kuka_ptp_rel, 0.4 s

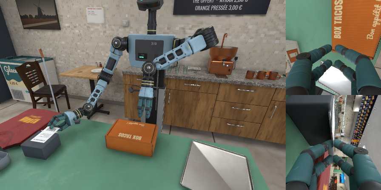R joints 11 23 -18 61 -93 -33 127, 621 -420 858, 91 -41 -7, 6 -3 100, 0, tips 18 -5 131, 19 6 131, -19 4 130, -19 -6 130. L joints 108 25 -124 101 78 -57 83, 537 93 987, 37 2 -93, -93 -5 -38, 5, tips 19 10 131, 19 -10 131, -19 -10 131, -19 10 131. Torso joints 772. Base. Camera 1120 253 1364, -88 -25 -41, -29 96 2

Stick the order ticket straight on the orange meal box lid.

R: PTP_REL {A1 -11.31, A2 2.02, A3 6.42, A4 16.70, A5 8.95, A6 1.36, A7 -11.85}
R: GRIP(0.1)
L: PTP_REL {A1 -0.04, A2 -0.01, A3 0.00, A4 -0.09, A5 0.03, A6 0.03, A7 -0.08}
L: GRIP(4.7)
